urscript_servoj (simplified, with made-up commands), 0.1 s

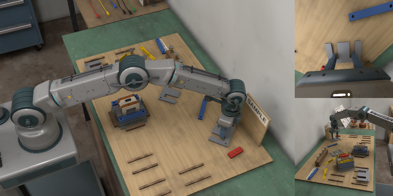R joints 14 66 -16 45 16 70 23, 722 -237 38, 1 0 -100, 76 65 1, 47. Torso joints 457. Base. Camera 143 -849 1138, 25 61 -76, 92 -39 -1
servoj([0.2448, 1.1570, -0.2737, 0.7878, 0.2715, 1.2195, 0.4062])
rq_move(145)
set_torso([0.457])
set_base([0.000, 0.000, 0.0000])

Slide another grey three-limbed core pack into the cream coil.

servoj([0.2449, 1.1683, -0.2715, 0.7938, 0.2728, 1.2017, 0.4051])
set_base([0.000, 0.000, 0.0001])
